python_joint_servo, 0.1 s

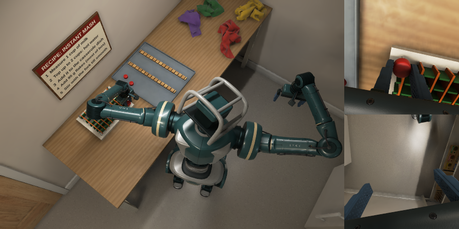R joints 6 115 17 117 124 -98 32, 313 -363 1161, 0 0 -100, 0 100 0, 110. L joints 41 113 -77 117 -89 52 -107, 223 522 866, 0 1 -100, -93 38 0, 29. Torso joints 401. Base. Camera -414 -3 2379, 38 14 -91, 27 -96 -3
right.servo_j([0.113, 2.016, 0.302, 2.040, 2.160, -1.712, 0.556])
right.gripper.move(0.110)
left.servo_j([0.713, 1.978, -1.352, 2.040, -1.549, 0.910, -1.865])
left.gripper.move(0.029)
torso.move(0.401)
base.move(0.000, 0.000, 0.000)

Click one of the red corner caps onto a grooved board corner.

right.servo_j([0.111, 2.017, 0.303, 2.042, 2.161, -1.709, 0.557])
left.servo_j([0.716, 1.981, -1.343, 2.040, -1.539, 0.924, -1.871])
left.gripper.move(0.040)
